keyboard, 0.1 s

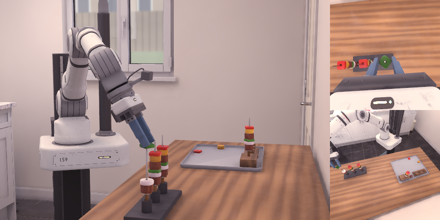R -47 227 1193, 48 87 -11, -23 1 -97, 38. Base. Camera 432, 0 12 99, 100 0 0

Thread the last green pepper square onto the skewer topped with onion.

> a1 f15 w1 x1
